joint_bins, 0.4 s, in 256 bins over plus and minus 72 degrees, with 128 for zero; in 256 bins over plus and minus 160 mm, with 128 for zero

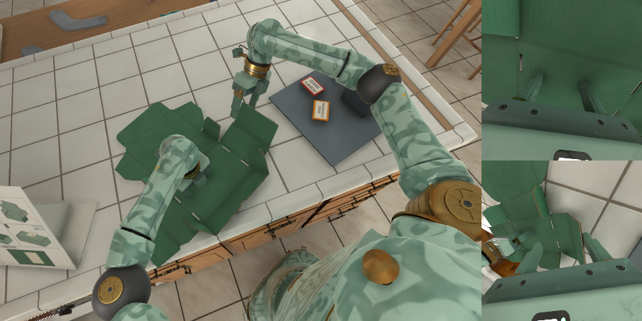R joints 91 43 -73 72 140 -108 60, 574 -240 1039, -2 44 -90, 6 -90 -44, 78. L joints 94 5 -96 68 119 -100 98, 538 2 935, 1 0 -100, 8 -100 0, 70. Torso joints 321. Base. Camera 236 64 1648, 33 -27 -91, -71 -71 -5

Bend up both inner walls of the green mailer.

126 133 131 117 134 120 117 73 128 128 128 128 128 128 128 161 128 128 128 128
